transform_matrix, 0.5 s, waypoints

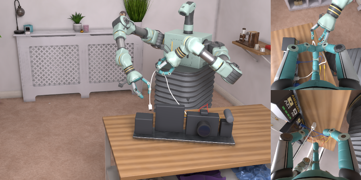R 543 5 146, 1 65 -76, -99 -11 -11, 47, tips 0 -32 147, 27 16 147, -27 16 147. L 536 87 303, 24 -66 -71, -54 -70 47, 0, tips 0 8 133, 6 -4 133, -6 -4 133. Base. Camera 1995 964 854, -76 -54 -36, -58 81 2
right matrix: 0.155 -0.988 0.015 0.543 -0.754 -0.108 0.648 0.005 -0.638 -0.112 -0.761 0.146; gripper: 0.047; thumb: 0.000 -0.032 0.147; index: 0.027 0.016 0.147; middle: -0.027 0.016 0.147
left matrix: 0.805 -0.542 0.242 0.536 -0.271 -0.698 -0.663 0.087 0.528 0.468 -0.708 0.303; gripper: 0.000; thumb: 0.000 0.008 0.133; index: 0.006 -0.004 0.133; middle: -0.006 -0.004 0.133
base: 0.000 0.000 0.000

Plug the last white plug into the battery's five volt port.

right matrix: 0.516 -0.815 -0.264 0.560 -0.709 -0.580 0.401 0.023 -0.480 -0.020 -0.877 0.106; gripper: 0.045; thumb: 0.000 -0.031 0.147; index: 0.026 0.015 0.147; middle: -0.026 0.015 0.147
left matrix: 0.805 -0.541 0.244 0.537 -0.271 -0.700 -0.660 0.088 0.528 0.466 -0.710 0.302; gripper: 0.012; thumb: 0.000 -0.008 0.119; index: -0.014 0.009 0.113; middle: 0.015 0.008 0.111
base: 0.000 0.001 0.000
